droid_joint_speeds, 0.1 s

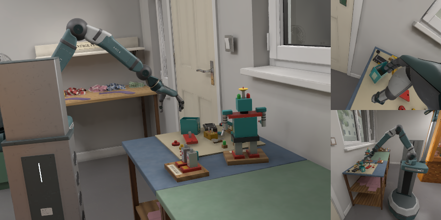R joints 79 27 107 7 19, 197 -577 144, 20 -1 -98, -7 -100 0, 78, tips 15 1 125, 24 93 125, 7 93 125. Torso joints 561. Base. Camera -1643 -431 557, 97 -6 -22, -8 -99 -8

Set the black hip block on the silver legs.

[0.01, 0.42, -0.58, 0.18, 0.00, 0.20, 0.000, 0.000, 0.000, 0.000, 0.000, 0.000, 0.000, 0.000, 0.000, -0.001, 0.000, 0.000, 0.00]
